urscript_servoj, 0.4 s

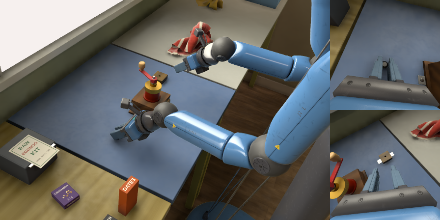R joints -1 -28 124 -30 -62 -136, 389 -308 130, 56 -43 -71, -61 -79 0, 36. L joints -30 3 78 -18 -38 -155, 544 -8 22, 68 -18 -71, -26 -96 0, 19. Torso joints 803. Base. Camera 328 749 813, 7 -76 -65, -97 -19 11
servoj([-0.0159, -0.4829, 2.1663, -0.5187, -1.0803, -2.3682]) # right
rq_move(158) # right
servoj([-0.5303, 0.0451, 1.3671, -0.3066, -0.6657, -2.7098]) # left
rq_move(204) # left
set_torso([0.803])
set_base([0.000, 0.000, 0.0000])

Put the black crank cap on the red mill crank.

servoj([-0.0153, -0.4827, 2.1652, -0.5187, -1.0790, -2.3681]) # right
servoj([-0.5514, 0.0206, 1.5416, -0.2253, -0.8001, -2.8223]) # left
rq_move(254) # left
